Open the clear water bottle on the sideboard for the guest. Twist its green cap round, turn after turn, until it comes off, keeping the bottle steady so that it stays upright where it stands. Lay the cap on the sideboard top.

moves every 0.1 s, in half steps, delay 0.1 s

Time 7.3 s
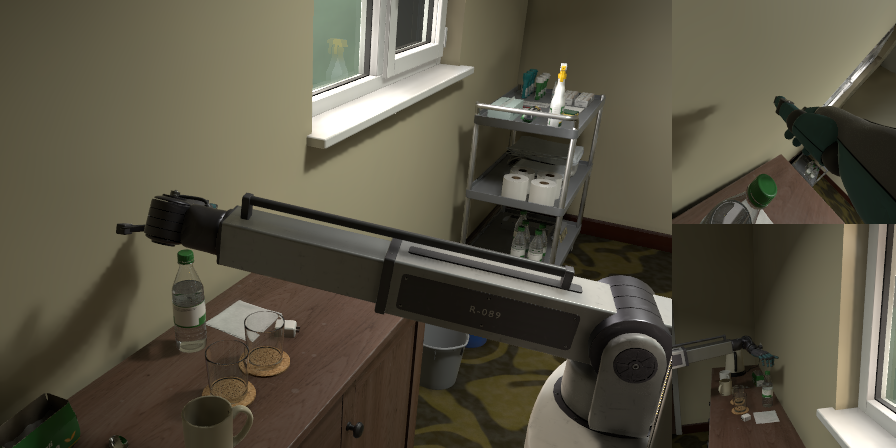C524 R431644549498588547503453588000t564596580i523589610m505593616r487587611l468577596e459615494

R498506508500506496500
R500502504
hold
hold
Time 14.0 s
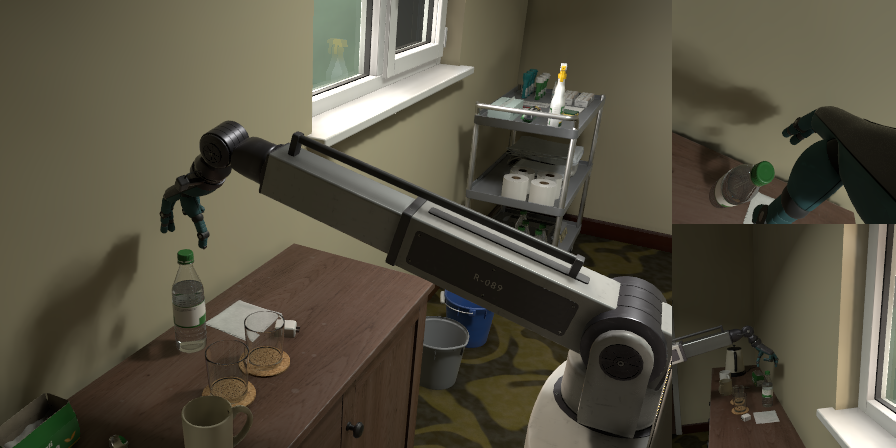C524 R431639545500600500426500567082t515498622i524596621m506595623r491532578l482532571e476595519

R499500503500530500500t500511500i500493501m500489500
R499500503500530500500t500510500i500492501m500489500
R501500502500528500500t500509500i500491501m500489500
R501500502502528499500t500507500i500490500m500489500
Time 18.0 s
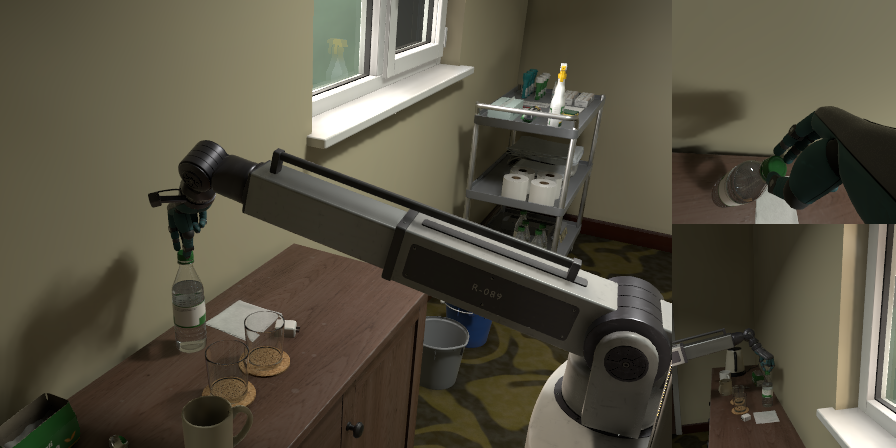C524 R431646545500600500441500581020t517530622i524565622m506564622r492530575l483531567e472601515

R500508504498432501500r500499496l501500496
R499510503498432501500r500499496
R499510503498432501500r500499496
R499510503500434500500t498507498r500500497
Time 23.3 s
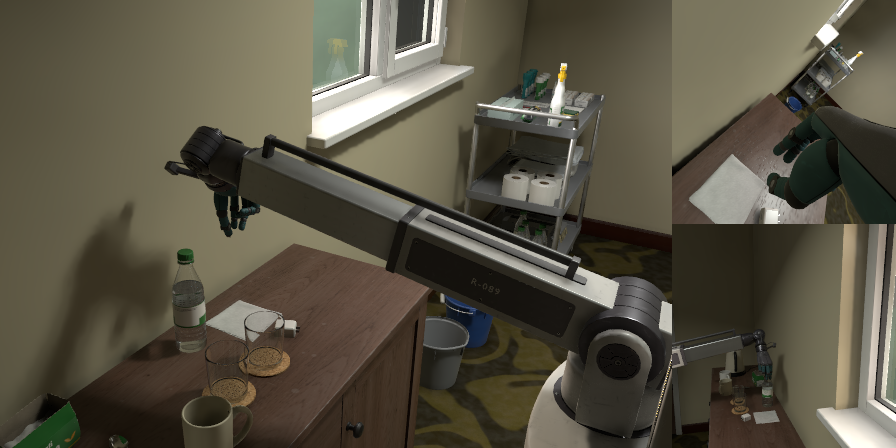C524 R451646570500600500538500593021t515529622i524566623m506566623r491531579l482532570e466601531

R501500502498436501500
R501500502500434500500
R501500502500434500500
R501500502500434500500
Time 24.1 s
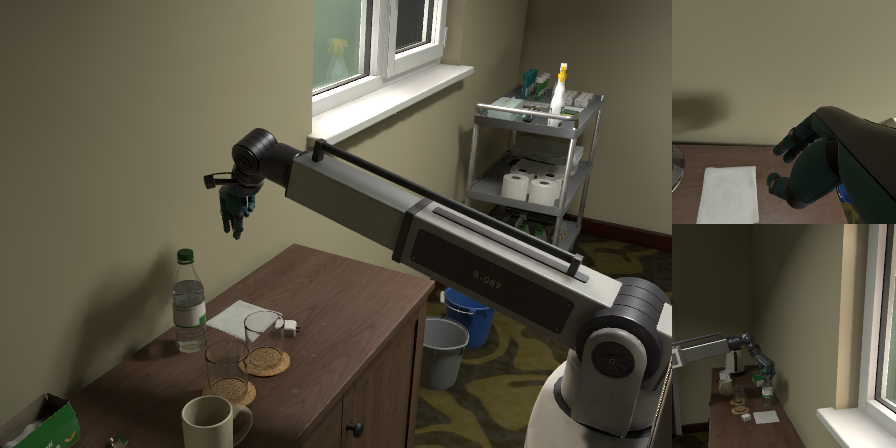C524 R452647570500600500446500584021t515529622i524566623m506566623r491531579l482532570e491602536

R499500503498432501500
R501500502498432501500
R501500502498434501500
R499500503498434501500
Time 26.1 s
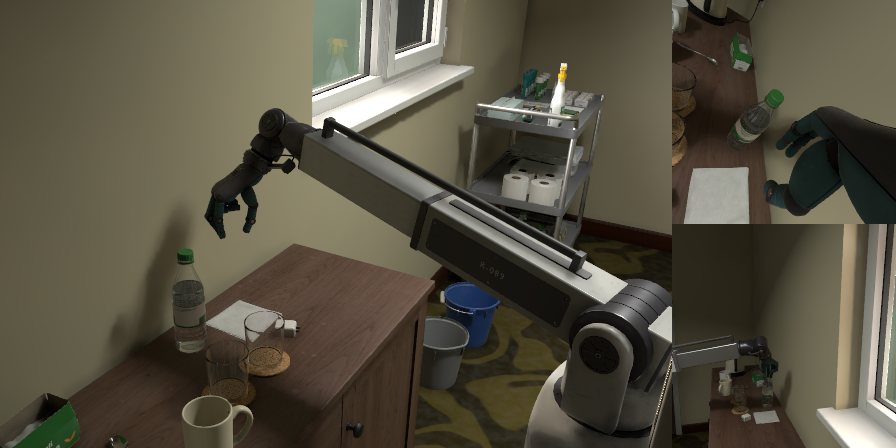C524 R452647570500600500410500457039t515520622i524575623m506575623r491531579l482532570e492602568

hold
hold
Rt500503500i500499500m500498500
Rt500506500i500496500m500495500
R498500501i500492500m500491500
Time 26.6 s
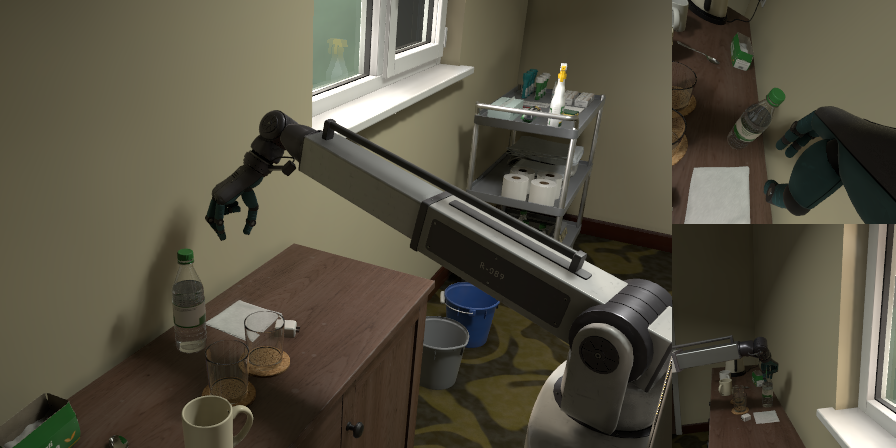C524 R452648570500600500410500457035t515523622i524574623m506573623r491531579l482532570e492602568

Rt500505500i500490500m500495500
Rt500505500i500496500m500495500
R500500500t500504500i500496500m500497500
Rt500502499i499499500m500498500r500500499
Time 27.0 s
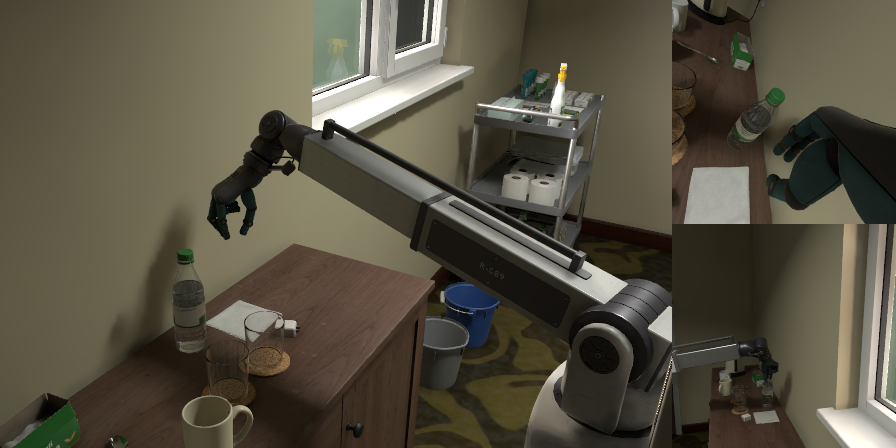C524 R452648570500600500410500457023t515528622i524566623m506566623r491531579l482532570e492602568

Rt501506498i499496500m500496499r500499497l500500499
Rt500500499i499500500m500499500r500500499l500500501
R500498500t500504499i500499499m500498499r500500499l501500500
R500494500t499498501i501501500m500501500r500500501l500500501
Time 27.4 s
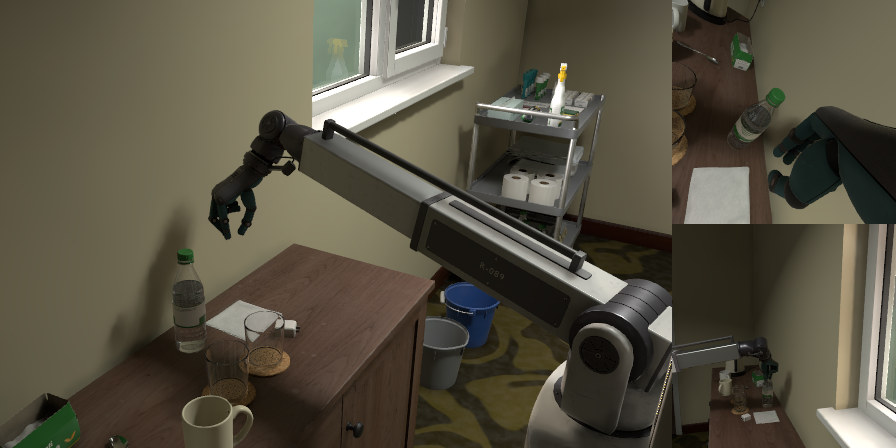C524 R452648570500600500410500457017t515532621i523564623m506563623r491531578l482532570e492602568

R500490500t500500501i500499500m500499500r500500499
R499490503t500504499i500497499m500497499r500499497l500500499
R499494503t500500501i500500501m500501500r500500499l500500501
hold
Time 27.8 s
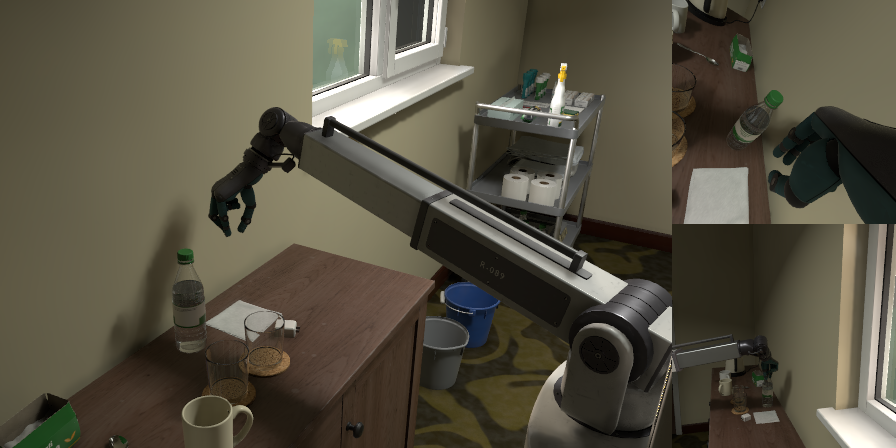C524 R452646570500600500410500457013t515534621i523562622m506562622r491531577l482532569e492601568

Rt500497501
Rm500501501
R500498500500504500500t500498500i500501500m500501501
R499498498500518500500m500501500
R498496497500534500500i500501500m500501500
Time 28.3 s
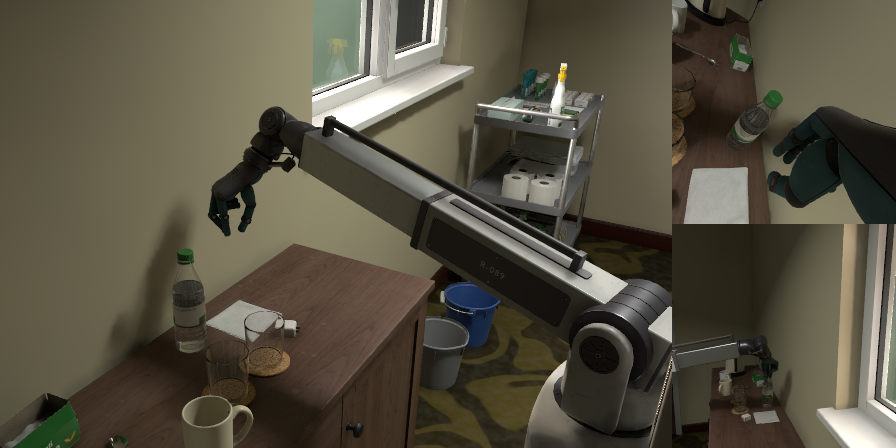C524 R452646570500600500409500458018t515531622i524564623m506565623r491531578l482532570e492601568

R493490493500552500500
R489484486500566500500
R483484480501572502500
R480484475501572502500
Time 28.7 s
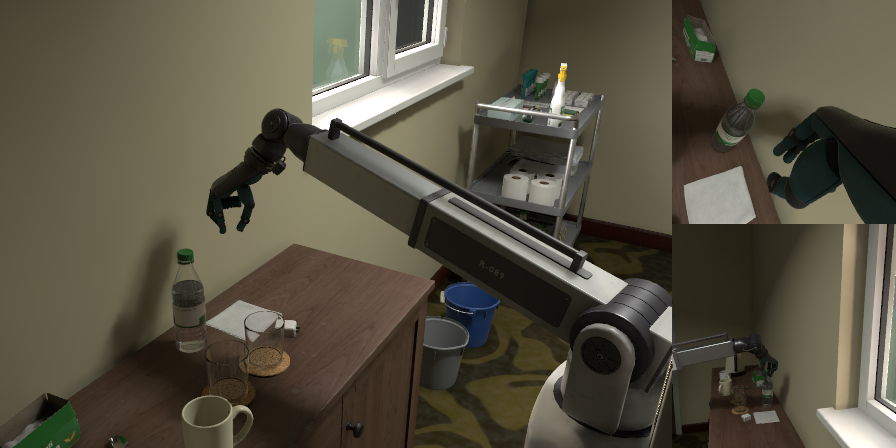C524 R450644568500600499400500498020t515530622i524565623m506565623r491531578l482532570e495599554

R477486472502572499500
R473488468502572499500
R470494464503572501500
R469498463503572501500
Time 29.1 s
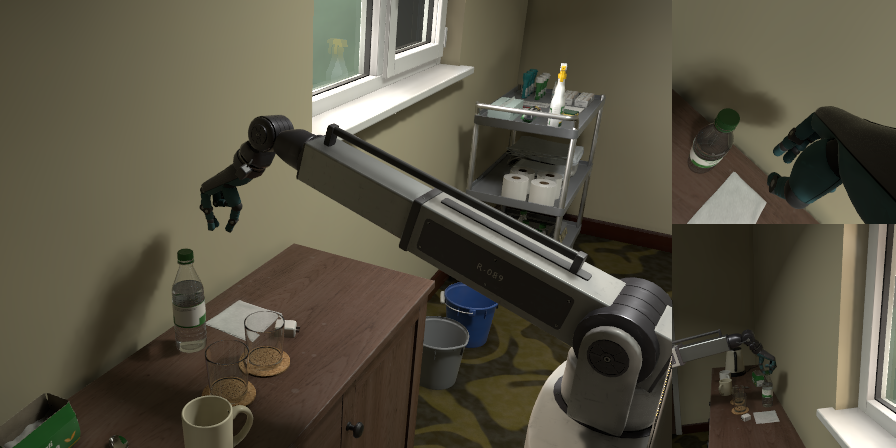C524 R445641563500600499410501543020t515530622i524565623m506565623r491531578l482532570e491597540

R469500463500572500500
R468500464500572500500
R469502465502572499500
R471502466502572499500
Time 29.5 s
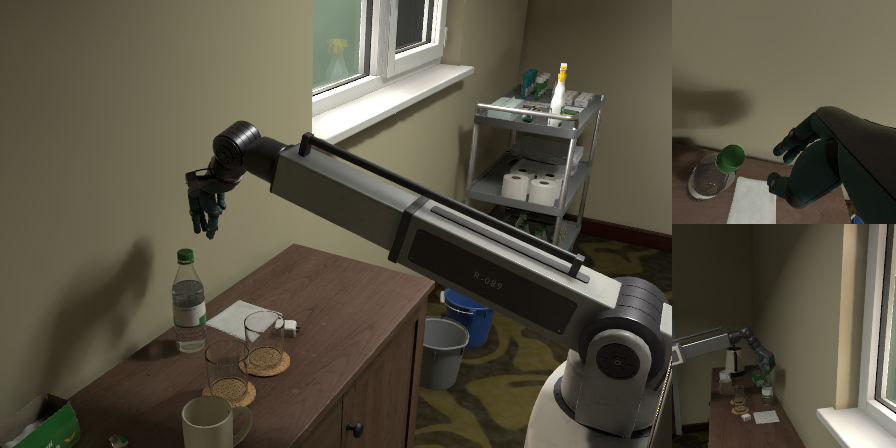C524 R439641555500600499443500582020t515530622i524565623m506565623r491531578l482532570e479597523

R474502469502572499500
R476502473500572500500
R482504478500572500500
R486506485499570498500
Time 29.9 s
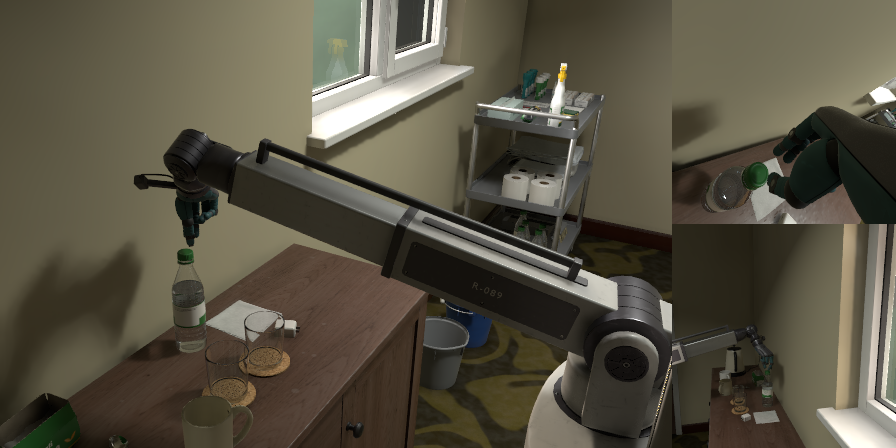C524 R433641548499600500492500600020t515530622i524565623m506565623r491531578l482532570e462597512

R492506491499560498500
R495504496499546498500
R499502498499526498500
R498500501499510498500
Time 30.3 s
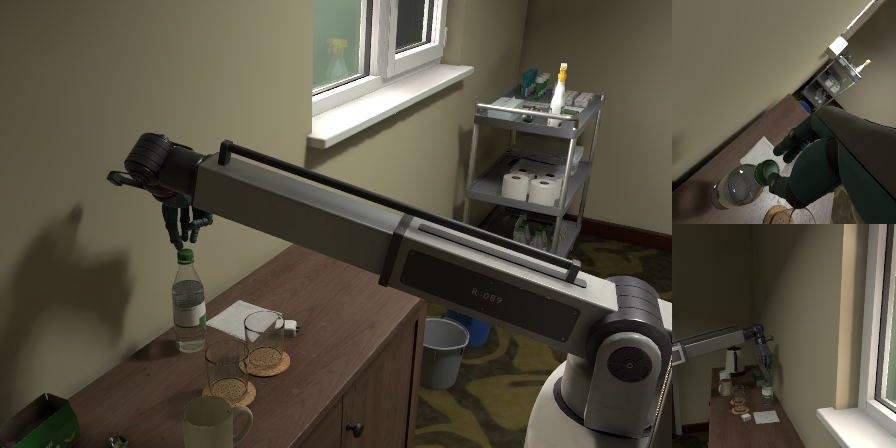C524 R431642546499600500535500594020t515530622i524565623m506565623r491531578l482532570e448597510

hold
hold
hold
hold
R501510502
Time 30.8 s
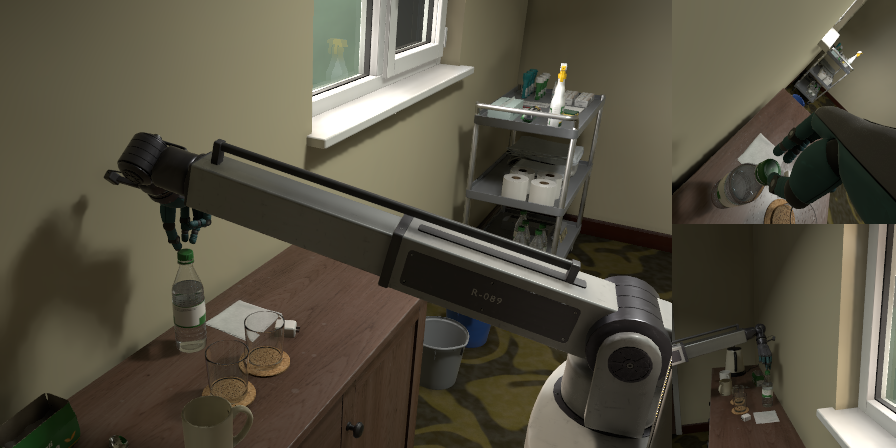C524 R431642545500600500539500592020t515530622i524565623m506565623r491531578l482532570e447597510

R501518502
R501522502
R501520502500496500500
R501512502500474500500
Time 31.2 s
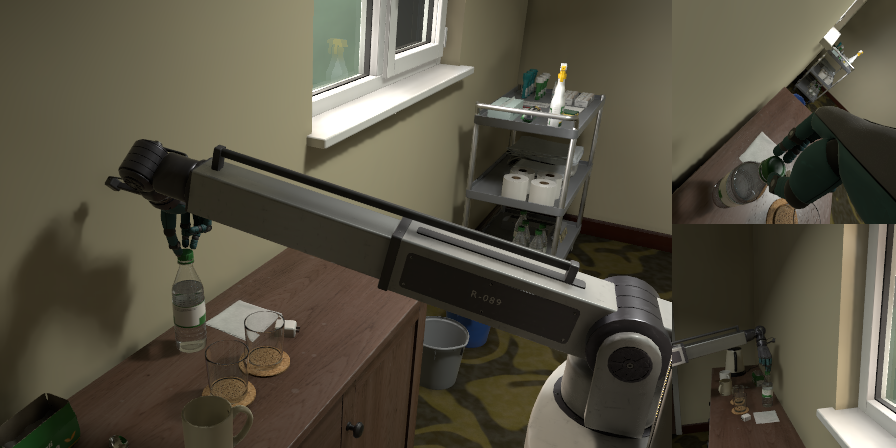C524 R431646545500600500539500592020t515530622i524565623m506565623r491531578l482532570e447600510

R501508502499448498500
R499508503499436498500
R499508503500432500500i500500499
R499508503498432501500i500500499m500502501
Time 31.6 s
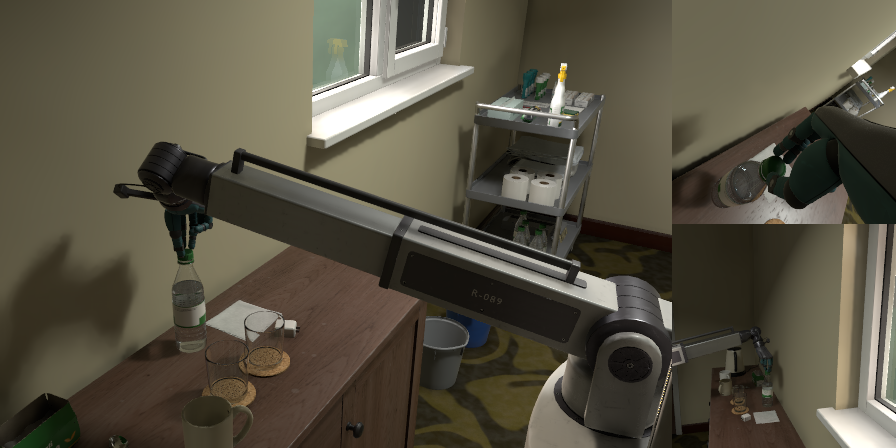C524 R431646545501600500504500600020t516529622i524566623m506564622r491531578l482532570e455601509

R499508503498432501500m501502501
R499510503500432500500t498500500
R499510503500434500500
R499508503498434501500m500503501
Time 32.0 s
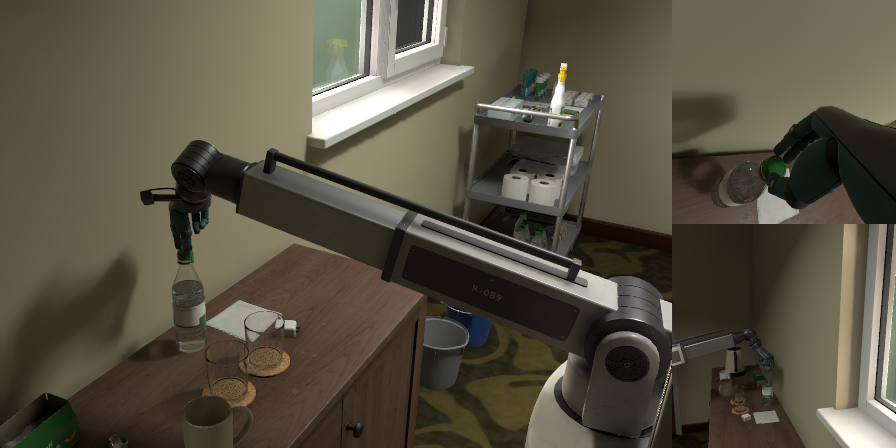C524 R431646545501600500456500590021t516529622i524566622m506565622r491531578l482532570e467601512

R499510503498432501500t499504499i500501500m500499500
R499510503498432501500t500508498i499499500m500497499r500499497l501500498
R499510503498432501500r500499496l502499496
R499510503498432501500r500499496
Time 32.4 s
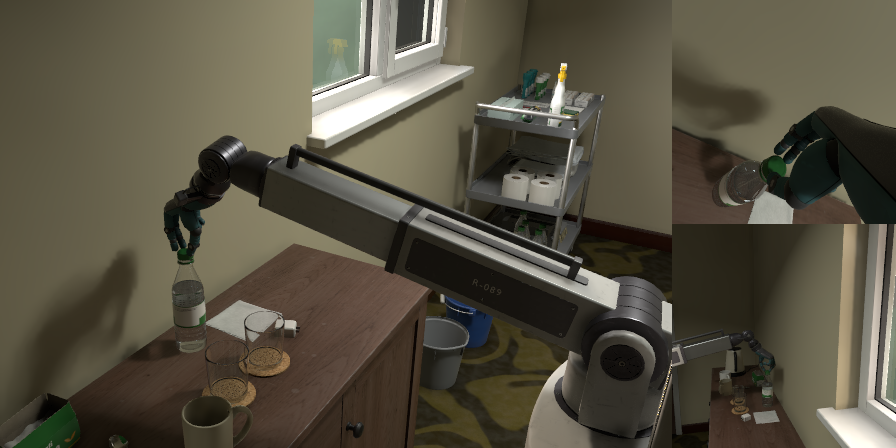C524 R431646545500600500420500560020t516530622i523566622m506564622r491531577l482532569e476601520

R498510501500432500500r500499496l502499496
R497510502500434500500r500499496l501500497
R498510504498434501500r500499496
R499510503497432499500
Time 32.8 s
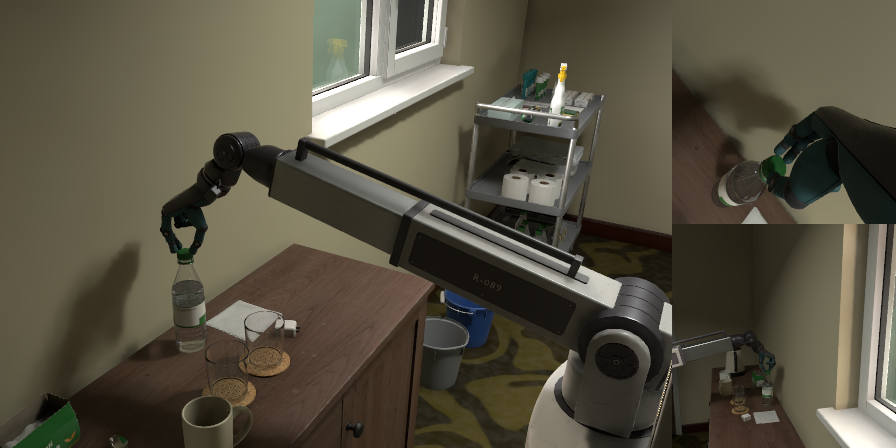C524 R431646545500600501401500510020t516530622i523566623m506564622r492530572l483531564e480601533

R499510503497432499500r500500496l501500498
R497510502499432498500
R499510503500438500500l500500499
R499502503498460501500t499503499i500501500m500501500r500500501l500501502
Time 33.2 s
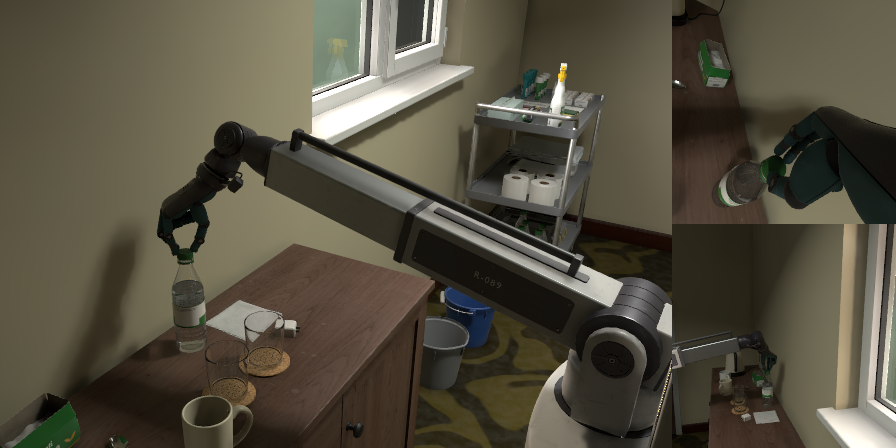C524 R431646545500600501405500468020t516530622i523566623m506564622r492529569l483531562e477601542

R499496503497482499500t499495500i500505500m500507501r500500504l500501504
R498496501t499490500i501508500m500510501r499501507l500501505
R498496501t499489501m500510501r499502506
R501500502m500505500r500501503
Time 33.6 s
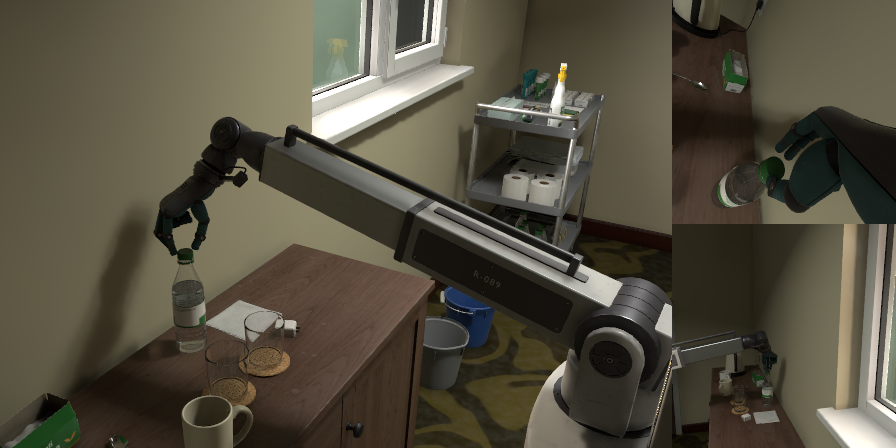C524 R431645545500600500410500456033t515524622i524572623m506572623r492530575l482532566e474600547

R501506502t500497500r500501502l500501502
R499514503l500501504
R499518503
Rl500500502
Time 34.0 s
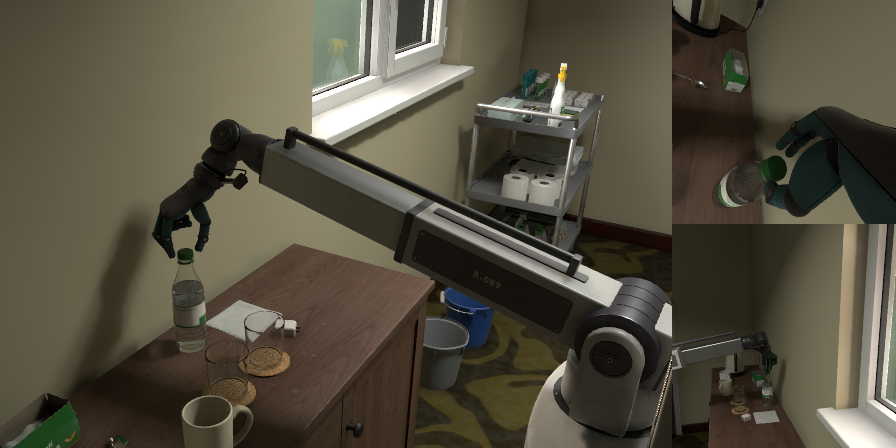C524 R431647545500600500410500456040t515520622i524575623m506575623r491531578l482532569e474601547

R500504500l500500501
Rl500500501
hold
Rt500502500m500499500
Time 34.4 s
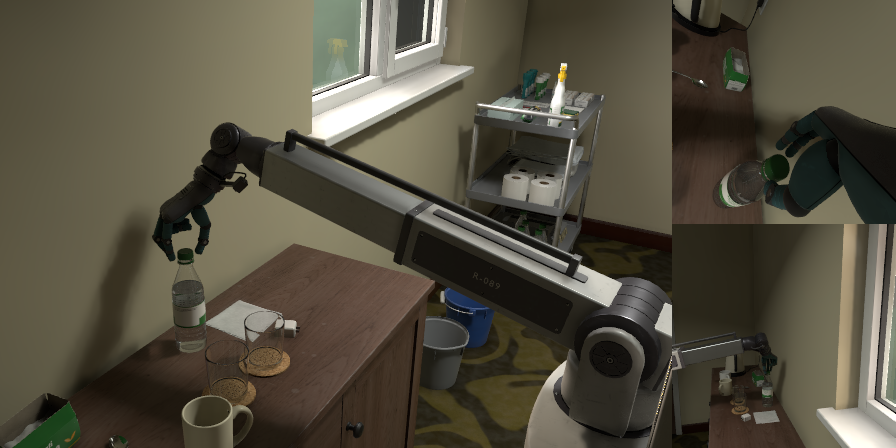C524 R431648545500600500410500456040t515520622i524575623m506575623r491531578l482532570e474602547

Rt500505500i500496500m500495500
Rt500508500i500493500m500492500
Rt500509500i500490500m500495500
Rt500499500i500497500m500495500
Rt500499500i500501500m500499500
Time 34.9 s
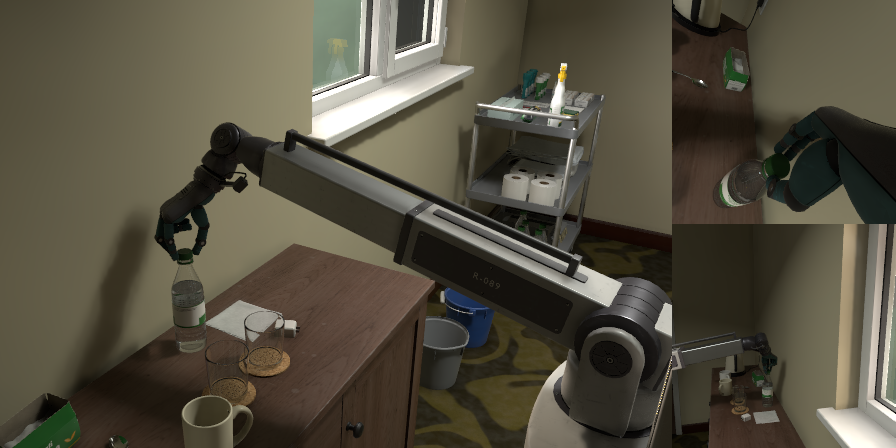C524 R431648545500600500410500456027t515526622i524568623m506569623r491531578l482532570e474602547

Rt501505499i499500500m500498500r500500499
Rt501512497i499497499m500497499r500499496l501499497
Rt500507499i499498500m500498499l501499496
R501498502i500497500m500496499r500499496
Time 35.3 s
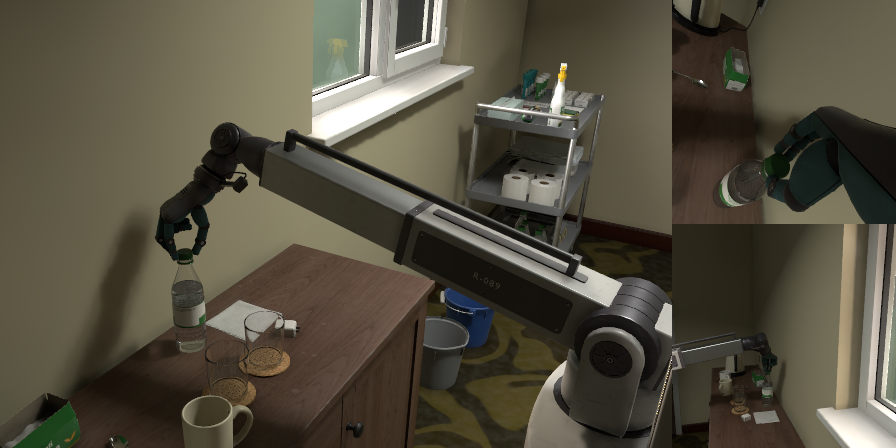C524 R431648545500600500410500456026t515527622i524568623m506568623r491531576l482531567e474602547

R501494502t500505499r500499496l501499496
R499490503t500507498i500496499m500495498r500499496l501500496
R498490501r500499496
Rt500508498i499496499m500495498r500499496l501500497
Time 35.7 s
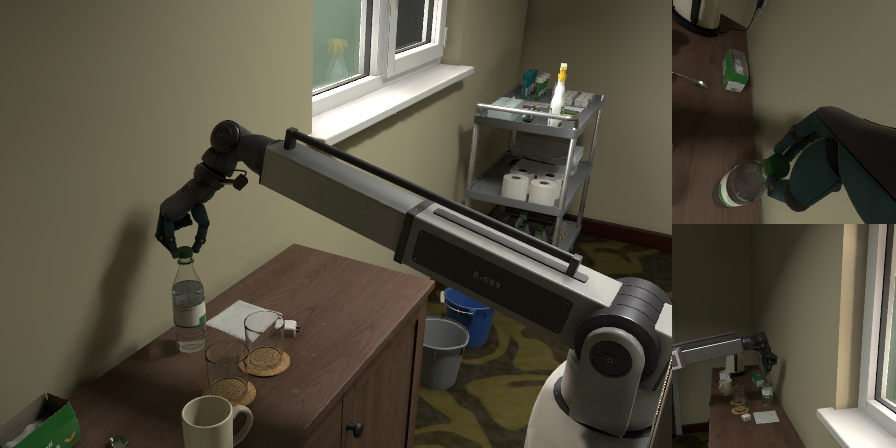C524 R431647546500600500410500456026t515526622i524567623m506567623r492530572l483531563e474601547

R501498502m500495499r500499496l501500497
hold
Rr500500496
R500496500
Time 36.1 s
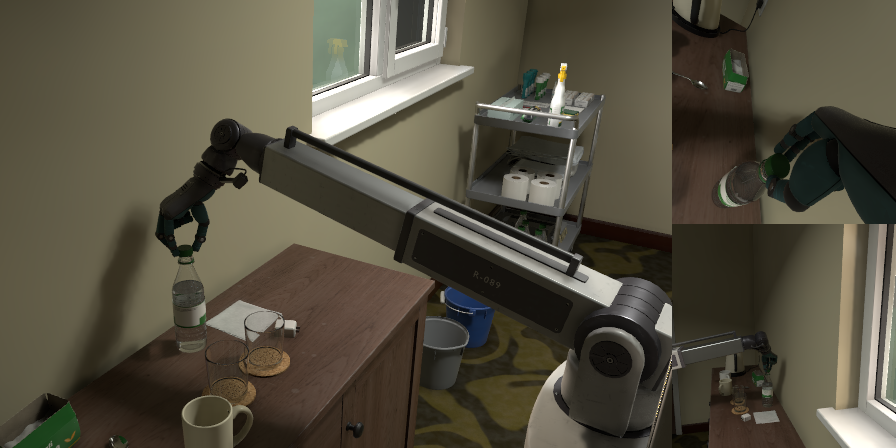C524 R431646546500600500410500456025t515526622i524567623m506567623r492529569l483531560e474601547

R500476500
R498456497500504500500
R490452476500516500500
R481464451500528500500
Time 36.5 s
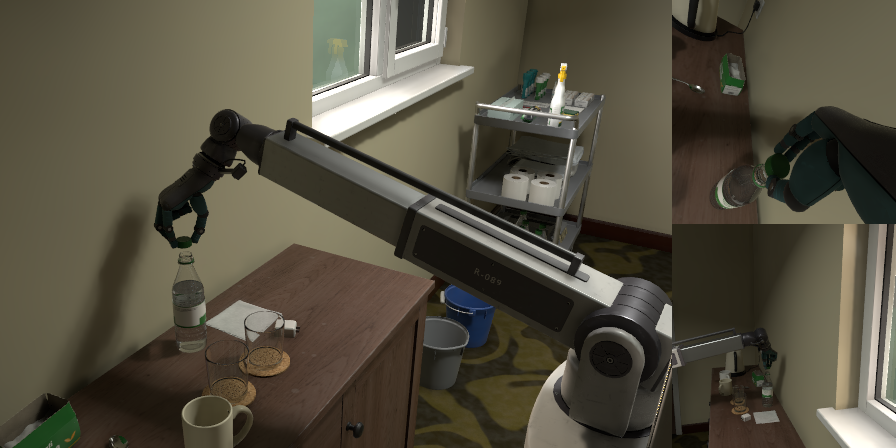C524 R431640545500600500409500459025t515526622i524567623m506567623r492529567l483531559e474596546

R476482435500534500500
R474496433500536500500t500510497r500500497
R473506432500538500500t500511497i500495499m500494498l500500499
R473510432501538502500t501512497r500500496
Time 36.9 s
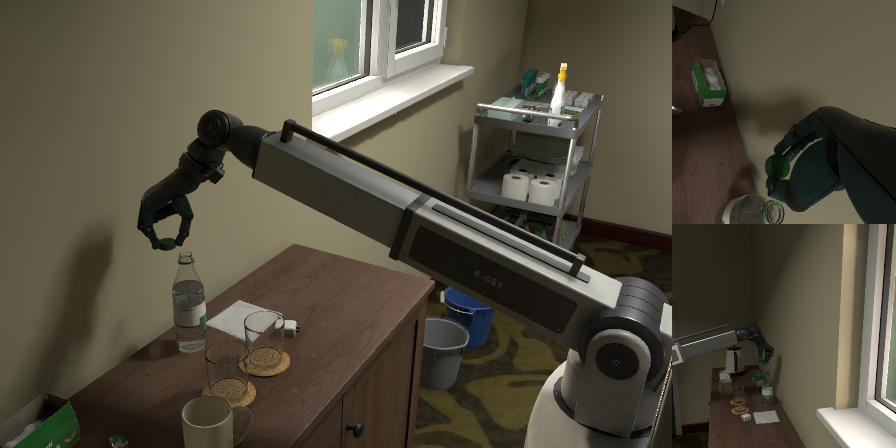C524 R425637529500600500401500486025t515527622i524567623m506567623r492529566l483531558e473593526

R474520433501536502500
R476534435500536500500m499493498
R476556439500534500500l501500500
R479576447500530500500
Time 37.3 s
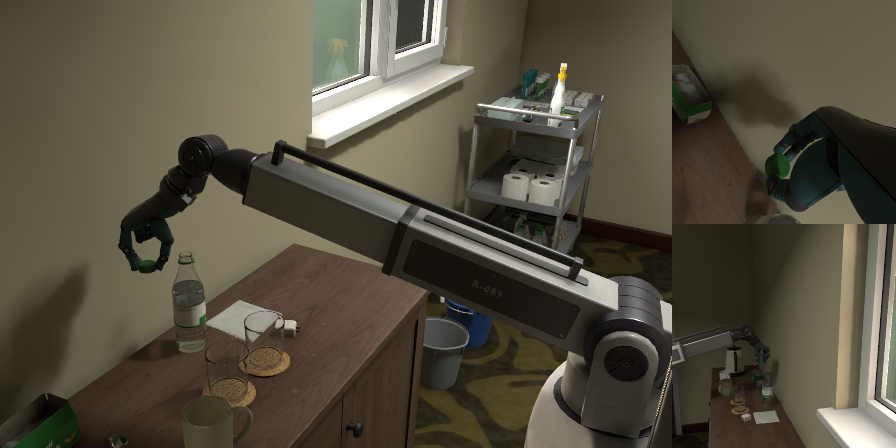C524 R420643517500600500400500510025t515527622i524567623m506567623r492529565l483531557e470597511

R484592460500522500500
R491598475501514502500
R495602489501508502500t500510498m500494498
R498604497t500511497
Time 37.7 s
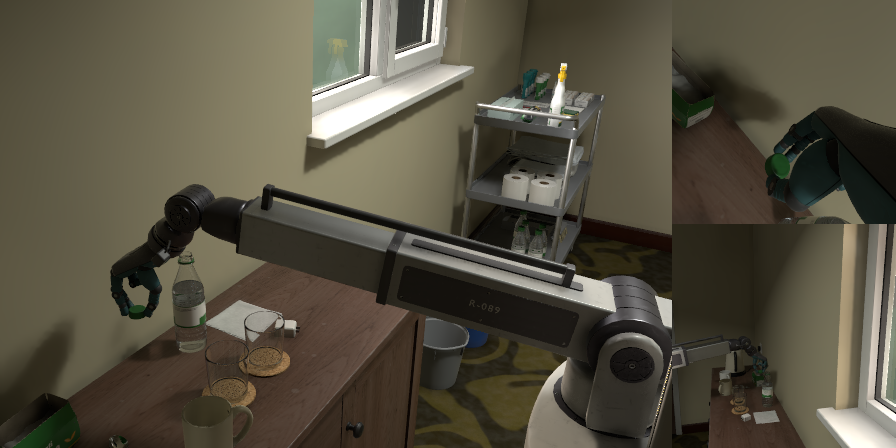C524 R416665509500600500403500525025t515527622i524567623m506567623r492529564l483531557e468617498

R498606501
R501602502
R501592502
R501578502
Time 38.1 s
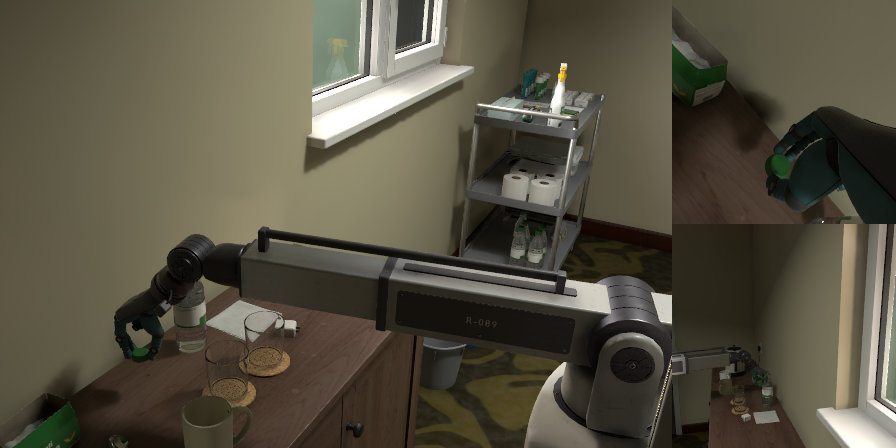C524 R416684509500600500403500525025t515527622i524567623m506567623r492529564l483531557e468632498

R501560502
R501546502t501510498
R501532502t500508498i499497500m500495498
R499522503l500500502
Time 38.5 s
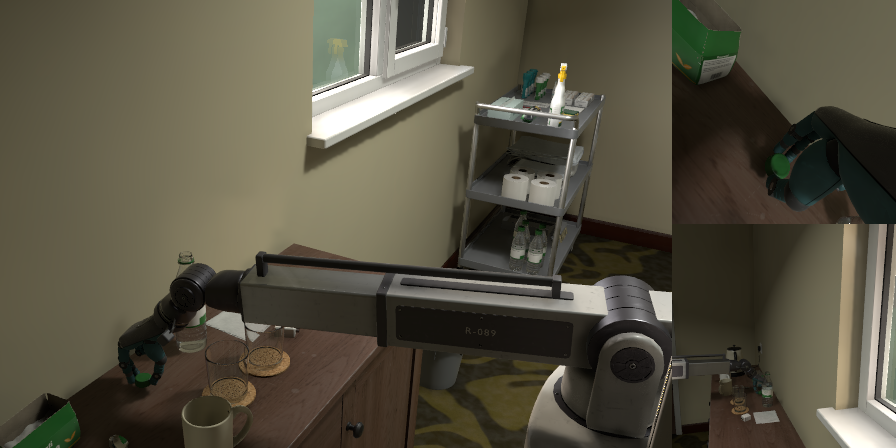C524 R416697509500600500403500525025t515527622i524567623m506567623r492529564l483531557e468645498

R499514503r499501499
R501510502
R501504502
hold
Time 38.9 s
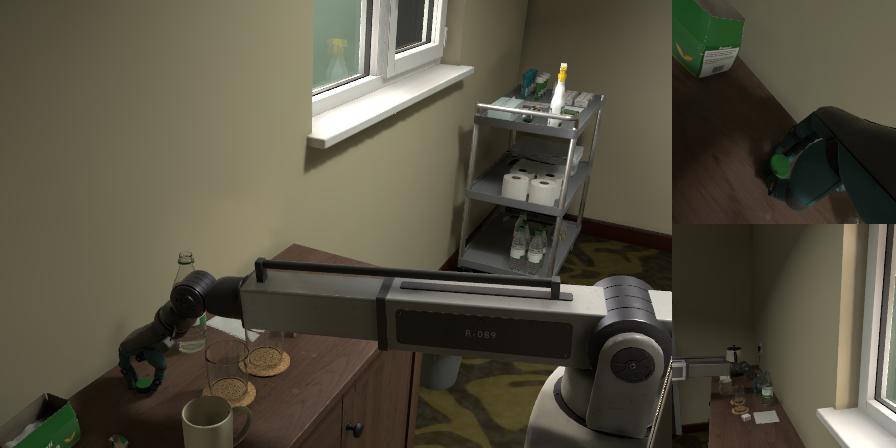C524 R416699509500600500403500525025t515527622i524567623m506567623r492529565l483531558e468647498

Rt501509498i499495499m500494498l501500501
Rt501511497m500493498r500500498l501500500
Rt500508498i499496499m500495498r500500499
Rt500503500i500499500m500498500
Rt500499500i500501500m500501500r500500501l500500501
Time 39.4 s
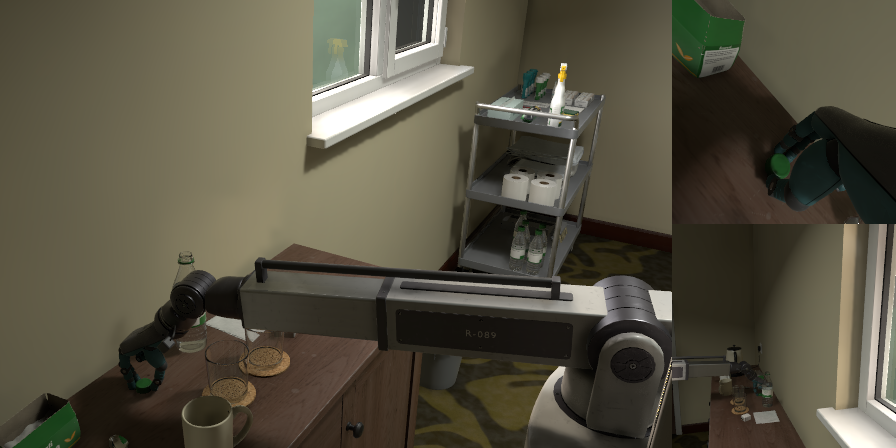C524 R416699509500600500403500525025t515527622i523567623m506567623r492529565l483531557e468647498

hold
Rt500498500i500501500m500501500
Ri500501500m500501500r500500499
Rt500496500i500503500m500503500
Rt500492500i500507500m500508500r500500503l500500503
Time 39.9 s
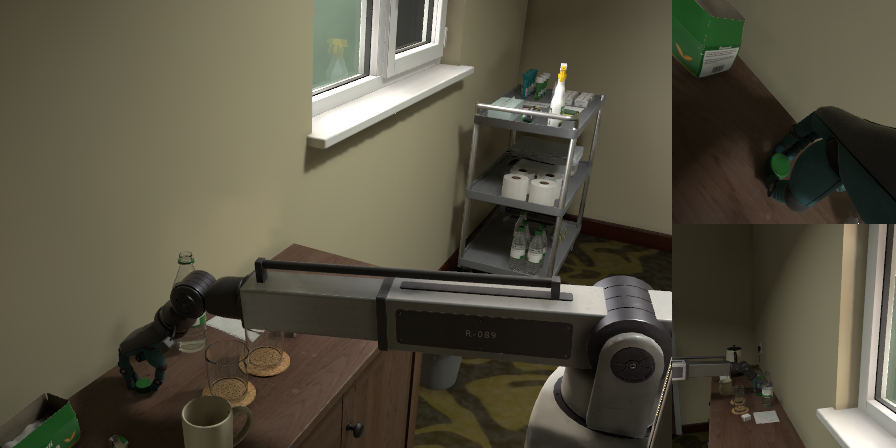C524 R416699509500600500403500525028t515526622i524570623m506569623r492529566l482531558e468647498

Rt500491500i500506500m500508500r499501505l500501505
Rt500492500i500503500m501508499r499501506l500501508
Rt500494500r499501505l500500504
Rm501502500r500502504l501500506
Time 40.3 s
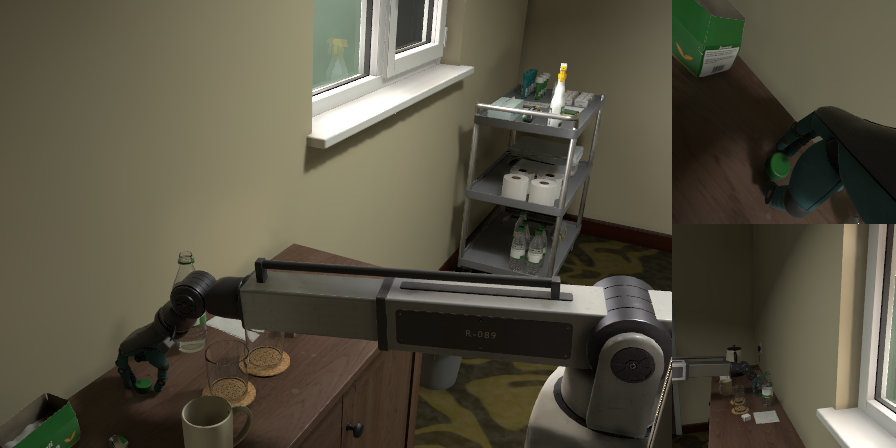C524 R416700509500600500403500525043t515518622i524575623m506577623r491530572l482531564e468647498

Rt500494500i500503499m500501500r500501503
R501490502t500491500i500506500m500503501r500501503l500500504
R501476502t500487500i500509500m500507500r500500502l500501502
R501460502i500511500m500509500r500500502l500501502
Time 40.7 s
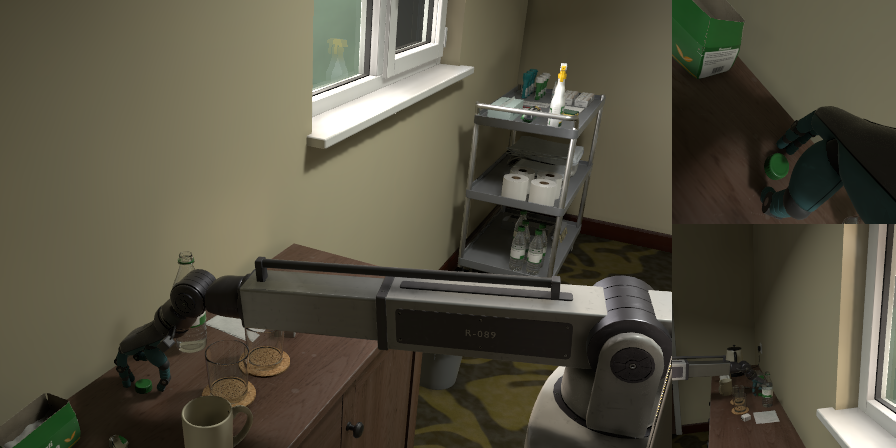C524 R416698509500600500403500525054t515511622i524579623m507580623r491532576l482531568e468646498

R501446502t500500501i500504500m500504500l500501502
R501428502t500501500i500504500m500504500l500501502
R506416501t500498500i500505499m500506500
R512408500t500492500i500509499m500509500
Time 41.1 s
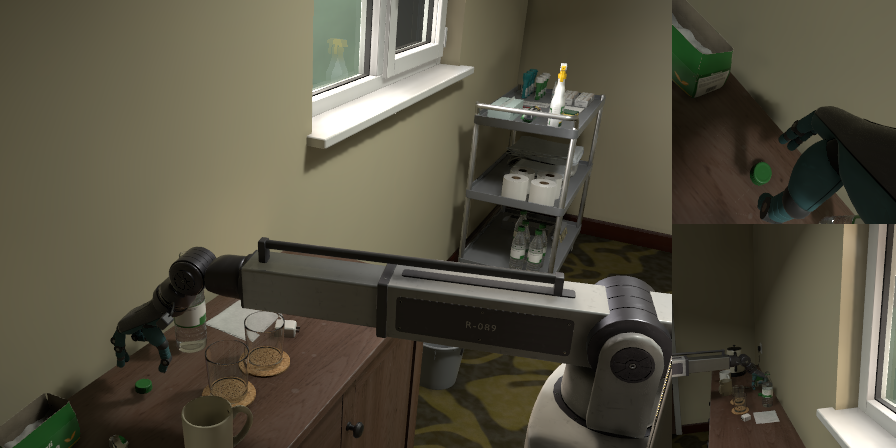C524 R417686509500600500403500525066t515507622i524587623m507587623r491532578l482532570e468637498

R515410498t500490500i500510498m500511500
R517422497t500489500i500510497m500511500
R515436498t500490500i500509497m500510500
R512454500
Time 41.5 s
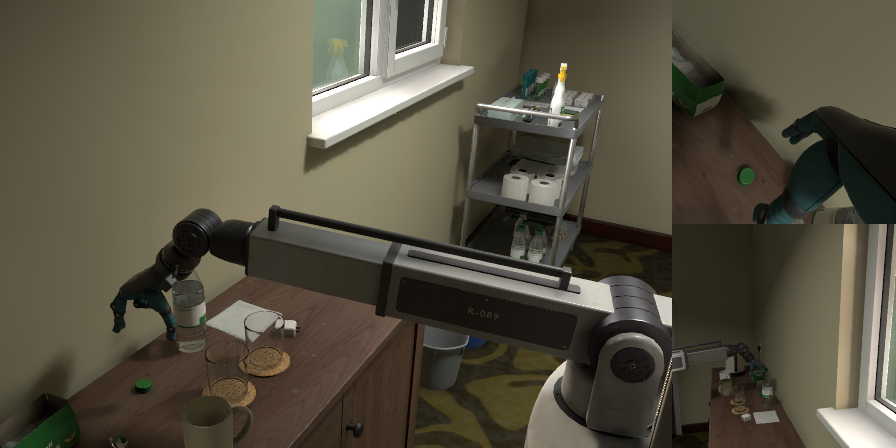C524 R420668508500600500403500525090t515495622i524599620m507601623r491532578l482532570e471621497

R507470500t500497500
R503484501
hold
hold
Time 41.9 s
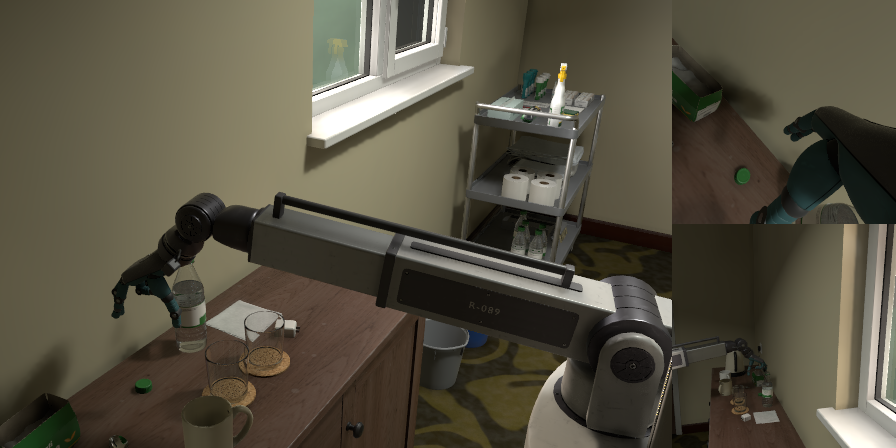C524 R421662508500600500403500525093t515490622i524604619m507605623r491532578l482532570e473615497

hold
hold
hold
hold
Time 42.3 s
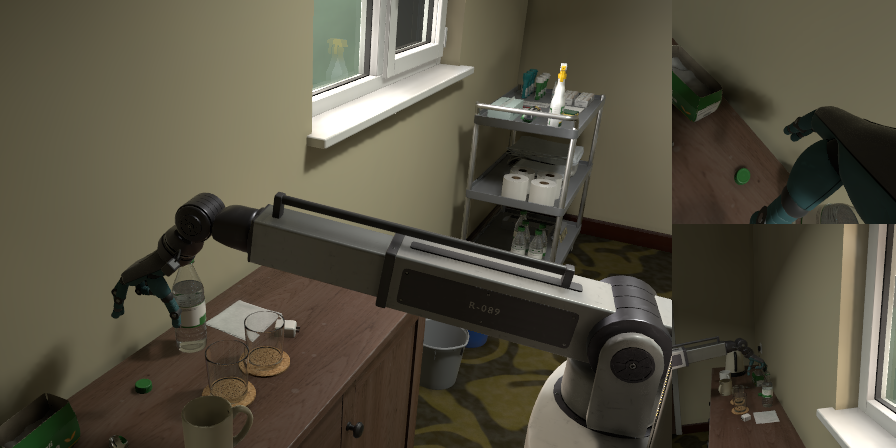C524 R421662508500600500403500525093t515490622i524604619m507605623r491532578l482532570e473615497

hold
hold
hold
hold
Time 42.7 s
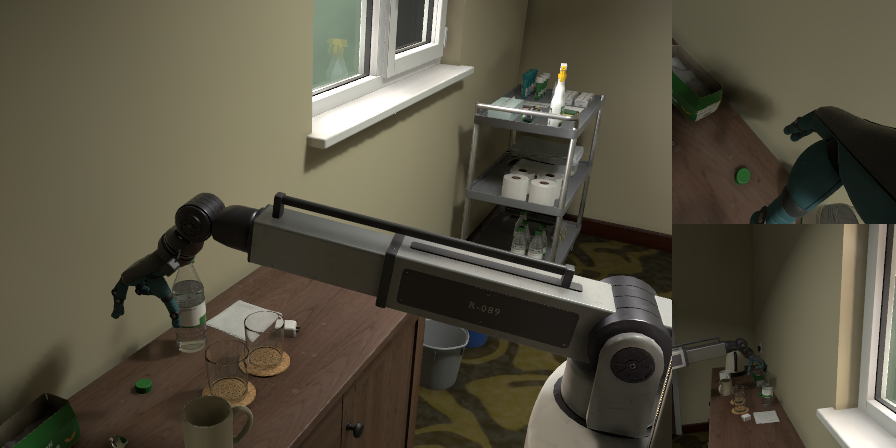C524 R421662508500600500403500525093t515490622i524604619m507605623r491532578l482532570e473615497

done
